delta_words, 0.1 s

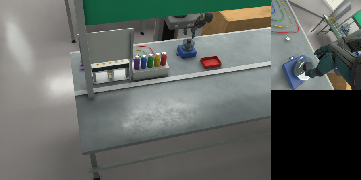R 416 1081 1517, 4 100 -5, -59 6 81, 57, tips 13 4 104, 20 74 105, 6 74 105. Base. Camera 1249, 3 74 67, 100 -3 0

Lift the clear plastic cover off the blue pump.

R right 9 down 3 away 3 tipaway 3 cw 2 tipleft 3 open 1t500499500i500500500m500500500 B500500500
